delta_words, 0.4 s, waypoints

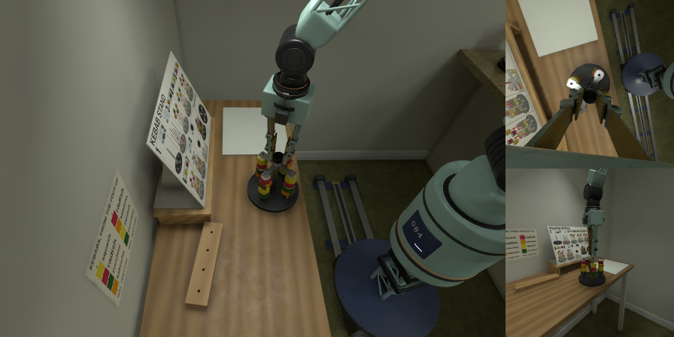R 115 671 623, 0 100 0, 94 0 -35, 32. Base. Camera 874, 4 77 64, 100 -5 0

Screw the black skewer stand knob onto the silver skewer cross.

R down 1 cw 39 close 32 B500500500
